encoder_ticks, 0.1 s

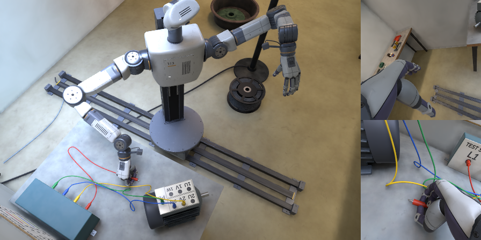R joints 80 71 -106 109 -147 47 -70, 562 -356 -4, 21 29 -93, 81 -58 0, 1, tips 18 35 105, 19 58 107, 6 43 66, -9 40 59, -21 40 53. L joints 13 109 20 111 105 -79 27, 429 401 387, 0 0 -100, -100 0 0, 96, tips 15 12 123, 21 -106 124, 4 -106 125, -13 -107 122, -28 -104 102. Torso joints 631. Base. Camera 1047 -225 1289, -51 13 -85, 25 97 -1
2953,2857,840,3288,371,2586,1247,1,18,35,105,19,58,107,6,43,66,-9,40,59,-21,40,53,2196,3291,2280,3316,3241,1145,2359,96,15,12,123,21,-106,124,4,-106,125,-13,-107,122,-28,-104,102,631,0,0,2048

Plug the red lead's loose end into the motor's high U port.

2969,2859,846,3304,384,2613,1230,0,20,48,98,21,44,100,6,43,64,-10,41,58,-21,41,52,2198,3290,2279,3316,3240,1144,2359,96,15,12,123,21,-106,124,4,-106,125,-13,-107,122,-28,-104,102,631,0,0,2048
